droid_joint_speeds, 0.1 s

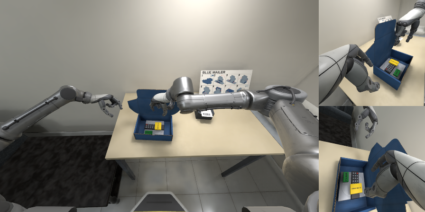R joints 69 48 -74 127 52 -58 45, 545 6 206, 0 2 -100, 57 82 2, 34, tips 13 17 134, 17 88 135, 7 47 80, -11 43 71. L joints 27 67 -25 114 102 -55 7, 562 257 196, -26 -49 -83, -81 58 -9, 34, tips 13 -15 134, 16 -83 136, 6 -47 80, -11 -43 72. Torso joints 765. Base. Head 0 45. Camera 137 2 666, 70 0 -71, 0 -100 0

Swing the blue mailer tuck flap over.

[0.08, -0.07, 0.10, 0.21, -0.22, -0.60, 0.81, 0.79, 0.000, 0.023, 0.000, -0.005, -0.035, 0.000, 0.000, 0.000, 0.000, 0.000, 0.000, 0.000, -0.04, -0.10, 0.03, -0.10, -0.10, 0.30, 0.51, 0.79, 0.000, -0.021, 0.000, 0.000, 0.000, 0.000, 0.000, 0.000, 0.000, 0.000, 0.000, 0.000, 0.000, 0.000, 0.000, 0.00, 0.00, 0.00]
